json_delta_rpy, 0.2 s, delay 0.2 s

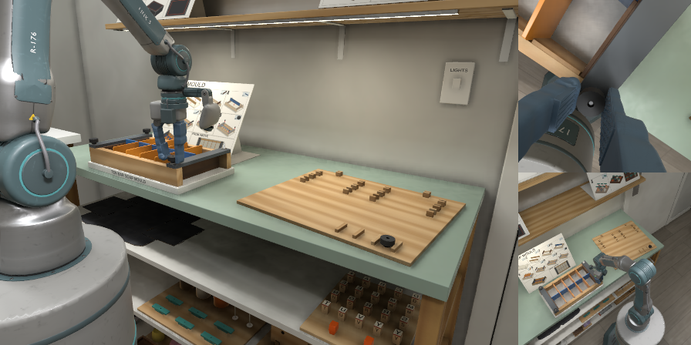R 406 -65 99, 0 0 -100, 9 -100 0, 27. Base. Camera -398 -600 359, 89 34 -30, 35 -94 1

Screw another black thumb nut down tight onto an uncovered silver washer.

{"arm": {"position": {"x": -0.3, "y": -0.3, "z": 0.1}, "grip": 0.46}}
